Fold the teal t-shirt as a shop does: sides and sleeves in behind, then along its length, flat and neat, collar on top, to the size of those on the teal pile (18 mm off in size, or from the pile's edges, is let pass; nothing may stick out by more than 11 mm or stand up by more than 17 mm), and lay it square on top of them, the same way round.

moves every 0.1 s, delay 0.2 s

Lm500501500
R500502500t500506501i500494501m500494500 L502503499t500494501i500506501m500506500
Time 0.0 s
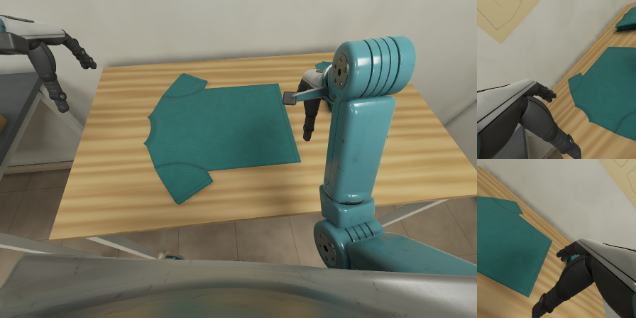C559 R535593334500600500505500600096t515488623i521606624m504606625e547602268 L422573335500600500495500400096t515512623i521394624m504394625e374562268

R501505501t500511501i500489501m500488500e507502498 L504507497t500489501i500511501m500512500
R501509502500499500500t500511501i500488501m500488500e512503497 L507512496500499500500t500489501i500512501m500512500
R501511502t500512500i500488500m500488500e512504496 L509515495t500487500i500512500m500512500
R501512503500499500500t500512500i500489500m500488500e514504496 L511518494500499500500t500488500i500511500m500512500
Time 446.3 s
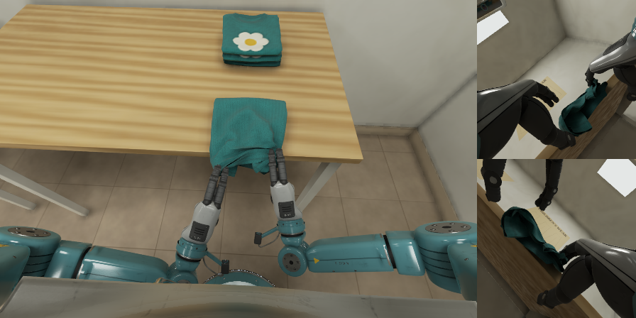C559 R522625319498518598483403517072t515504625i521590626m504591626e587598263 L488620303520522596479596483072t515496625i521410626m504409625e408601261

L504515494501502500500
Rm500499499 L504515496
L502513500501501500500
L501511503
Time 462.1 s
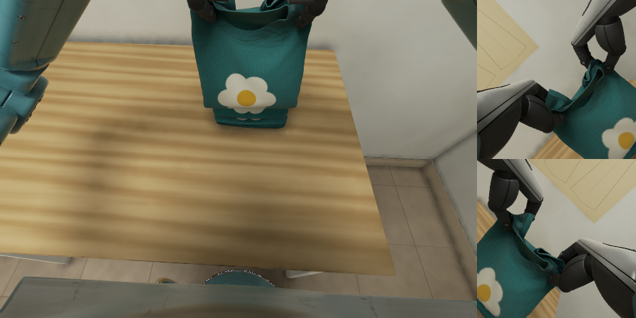C559 R522544337495593536486463592003t516539624i522557626m503556626e591546297 L488544339509593536477537410003t517459623i521442626m504442625e419551306

hold
L500500500
hold
hold
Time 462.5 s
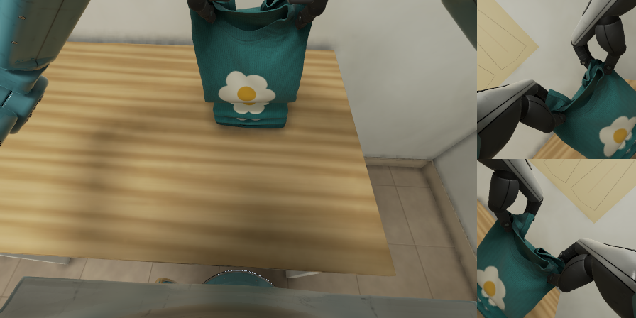C559 R522544337495593536486463592003t516539624i522557626m503556626e591546297 L488544339509593536477537410003t517459623i521442626m504442625e419551306

hold
hold
hold
hold
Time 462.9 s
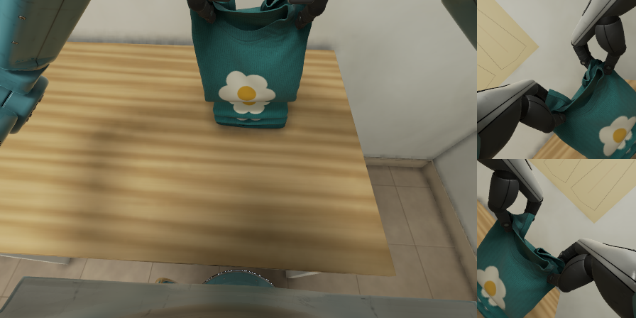C559 R522544337495593536486463592003t516539624i522557626m503556626e591546297 L488544339509593536477537410003t517459623i521442626m504442625e419551306

hold
hold
hold
hold
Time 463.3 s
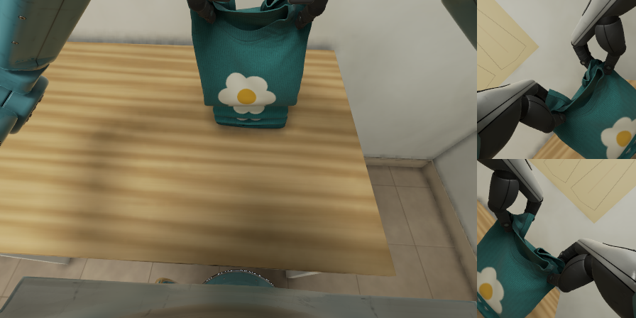C559 R522544337495593536486463592003t516539624i522557626m503556626e591546297 L488544339509593536477537410003t517459623i521442626m504442625e419551306

hold
hold
hold
hold
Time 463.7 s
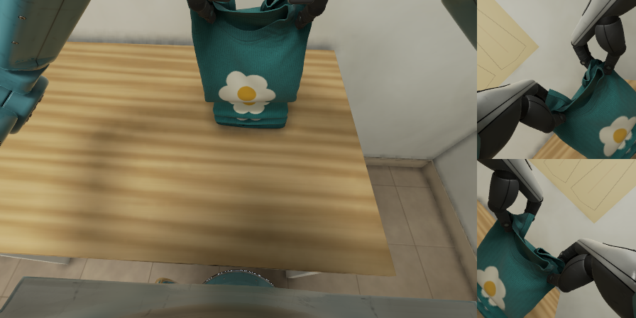C559 R522544337495593536486463592003t516539624i522557626m503556626e591546297 L488544339509593536477537410003t517459623i521442626m504442625e419551306

R500502499 L500502499
R500504497 L501504497e495497499
R501506496 L501505497e493494499
R501506496 L501505497e494495499
